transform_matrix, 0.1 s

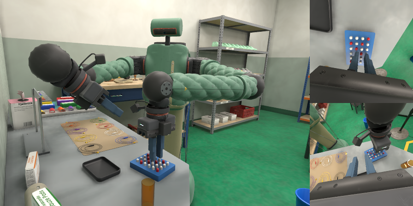R 965 -53 178, -54 54 -64, 71 71 0, 22. L 950 68 45, 0 0 -100, -77 64 0, 17. Camera 1490 143 322, -97 -15 -21, -16 99 3
right matrix: -0.452 0.707 -0.545 0.965 0.457 0.708 0.539 -0.053 0.766 -0.005 -0.642 0.178; gripper: 0.022
left matrix: -0.640 -0.768 -0.002 0.950 -0.768 0.640 0.003 0.068 -0.001 0.004 -1.000 0.045; gripper: 0.017

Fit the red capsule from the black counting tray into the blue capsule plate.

right matrix: -0.453 0.707 -0.543 0.964 0.456 0.708 0.540 -0.053 0.766 -0.003 -0.643 0.178
left matrix: -0.640 -0.768 -0.001 0.950 -0.768 0.640 0.003 0.068 -0.002 0.002 -1.000 0.080
